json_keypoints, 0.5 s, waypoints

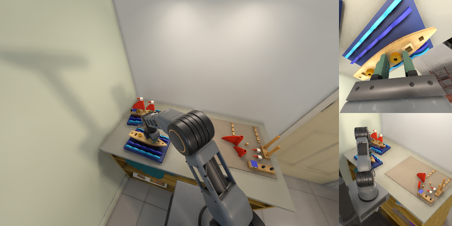R 371 401 914, 0 0 -100, -54 -84 0, 34. Base. Camera 18 189 1555, 67 19 -71, 27 -96 0
{"arm": {"points": [371.0, 401.2, 1033.8, 385.8, 424.1, 913.8, 356.6, 378.3, 913.7]}, "base": [0.0, 0.0, 0.000]}

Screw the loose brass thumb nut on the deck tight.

{"arm": {"points": [371.2, 400.8, 1033.5, 355.7, 423.2, 913.6, 387.0, 378.8, 913.5]}}
